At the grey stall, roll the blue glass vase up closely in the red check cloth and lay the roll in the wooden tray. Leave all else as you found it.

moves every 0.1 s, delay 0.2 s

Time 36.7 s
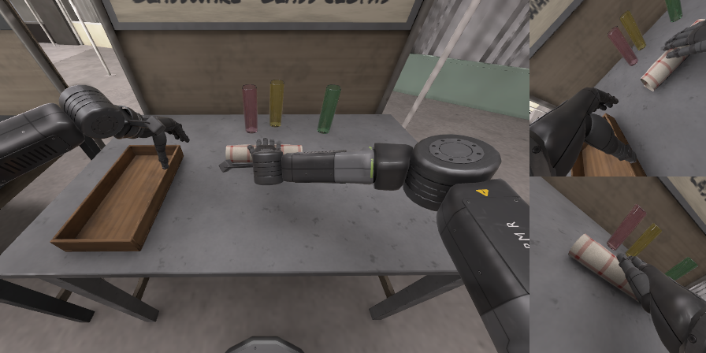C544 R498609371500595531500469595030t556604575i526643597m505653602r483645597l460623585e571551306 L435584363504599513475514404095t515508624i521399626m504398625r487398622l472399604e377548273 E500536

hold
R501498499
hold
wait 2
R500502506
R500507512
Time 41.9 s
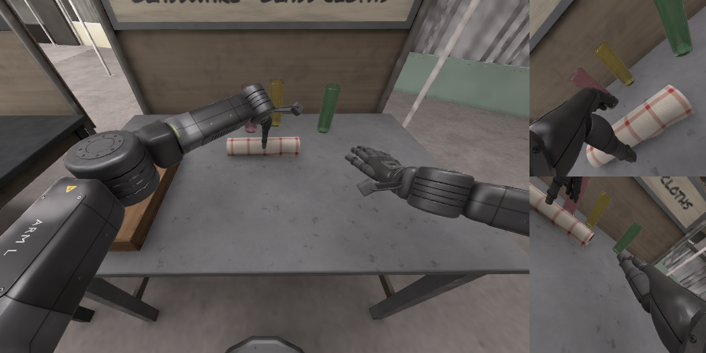C544 R566597343500595531500469595030t556604574i526643597m505653602r483645598l460623585e630546258 L500591397501598521496521402095t515508624i521399626m504398625r487398622l472399604e441550307 E500536

hold
L498498499
L497498499
R498499499
hold
hold
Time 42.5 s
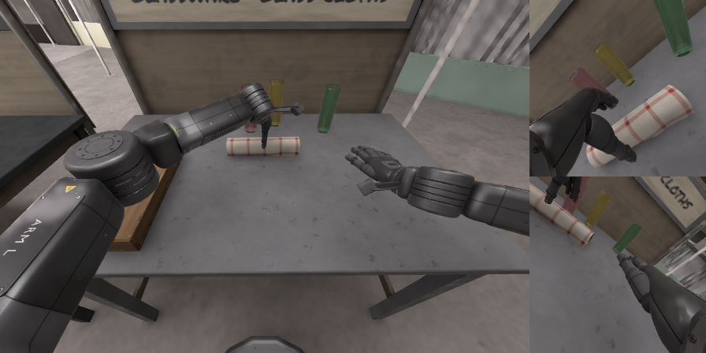C544 R566597343500595531500469595030t556604574i526643597m505653602r483645598l460623585e629546257 L499591397501598521496521402095t515508624i521399626m504398625r487398622l472399604e440550307 E500536

hold
L503507504
L506516509500499500500
L506522509
L504522508
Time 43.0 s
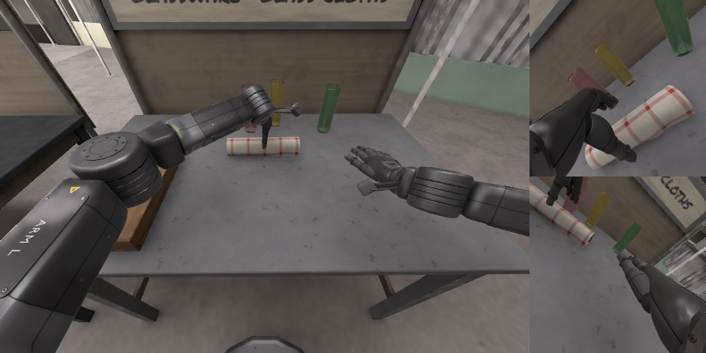C544 R566597343500595531500469595030t556604574i526643597m505653602r483645598l460623585e630546258 L500593399501598521496521402095t515508624i521399626m504398625r487398622l472399604e442550308 E500536

R499498499 L500522506
L499521504t500497500m500502500r500502500l500499500
L499519503t500494501i500502500m500505500r500504500l500503502
L499516503t500495500i500502500l500505502
L499509501t500497500m500504500r500504500l500502501
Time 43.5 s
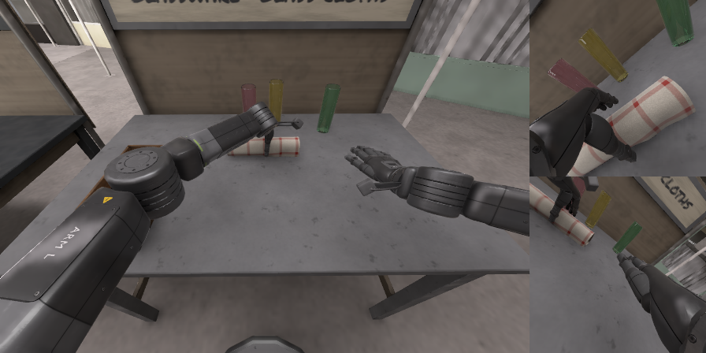C544 R566597343500595531500469595030t556604574i526643597m505653602r483645598l460623585e629546258 L502605403500598520497520402093t515507624i521399626m504399625r487399622l472398604e450557307 E500536

Li500498499l500502501
Li500496498
Lt500497500i500493498r500502500l501503501
Lt500486501i500498500m500503500
Lt500496500i500496498m500505500r500504500l500501501
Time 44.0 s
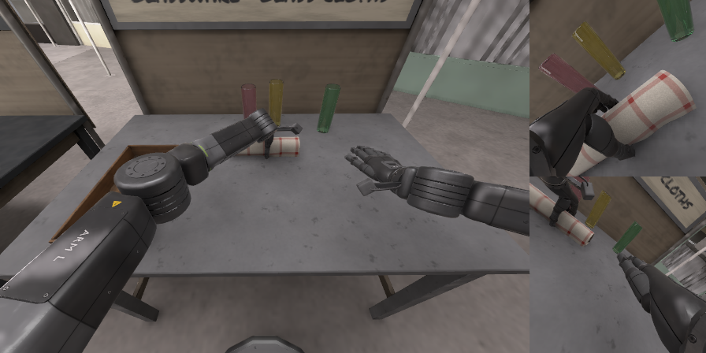C544 R566597343500595531500469595030t556604574i526643597m505653602r483645598l460623585e629546258 L502609404500598521497521402083t515503624i521405627m504404625r487403622l472402606e452560306 E500536

Lt500497500r500504500l500504502
Lt500499499i500500499m500505500r500504500l500509503
Li500503500m500505500r500504500l500511502
Lt500497500i500505500m500505500r500504500l500503501
Lt500496500m500505500r500504500l500503500
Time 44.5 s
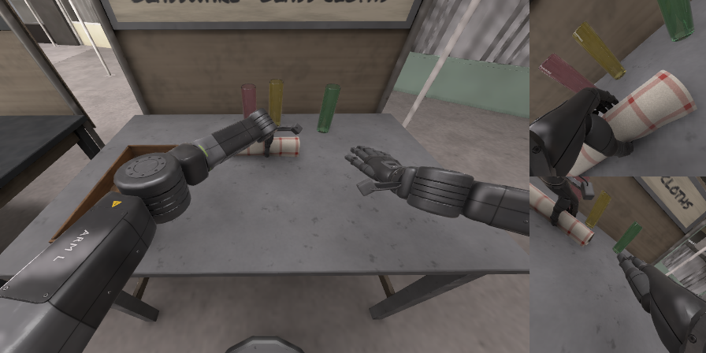C544 R566597343500595531500469595030t556604574i526643597m505653602r483645598l460623585e629546258 L502609404500598521497521402074t515495625i521402626m504410625r487408622l472410609e452560306 E500536

Lt500496500i500503500m500505500r500504500l500505500
Li500504500m500505500r500504500l500505500
Lt500496500m500505500r500505500l500504500
Lt500496500i501504500m500505500r500505500l500505500
Lt500496500i501504500m500505500r500505500
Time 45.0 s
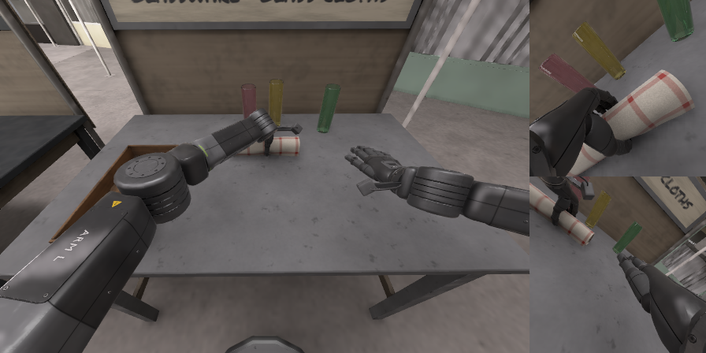C544 R566597343500595531500469595030t556604574i526643597m505653602r483645598l460623585e629546258 L502609404500598521497521402062t515491624i520409626m504418626r487415622l472418609e452560306 E500536

Lm500505500r500505500l500504500
L499499499500499500500t501500500i500504500m500506500r500505500l500505500
Lt500499500i500504500r500505500
Lt500499500i500504500m500506499r500505500l500505500
Lt500499500i500504500m500506499r500506500l500505500
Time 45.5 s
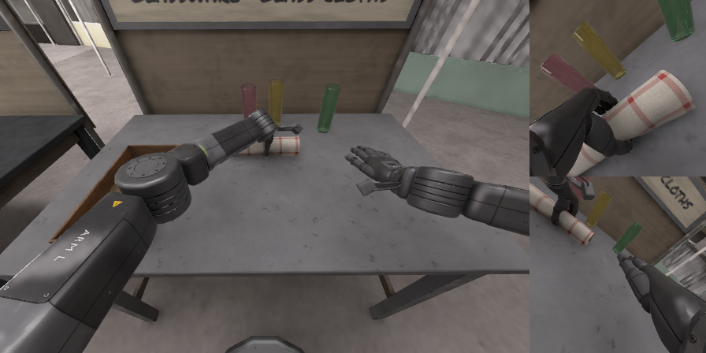C544 R566597343500595531500469595030t556604574i526643597m505653602r483645598l460623585e629546258 L502609404500598521498521402059t515492624i521414626m504421626r487421622l472424609e453560306 E500536

L499499498i500505500m500506499r500506500l500505500
Li500505500m500506500r500506499l500505500
Lt499498500i500505500m500506500r500506499l501505500
Li500505499r501506499l501506500
Li500506500m500507499r501506500l501506500
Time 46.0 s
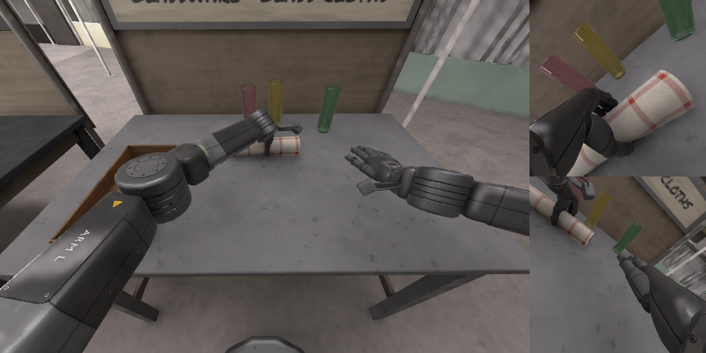C544 R566597343500595531500469595030t556604574i526643597m505653602r483645598l460623585e629546258 L502609404500598521498521402058t516496624i521421626m504425626r487427622l472429609e453560306 E500536

Li500505500m500507499r501506500l500505500
Lt498496500i500504500r500506500l500506500
Lt498496500i500506500m501502499r500507499l500506500
Lt498496500r500507499l501502499
Lt498496500i500506500r500502499l501501499
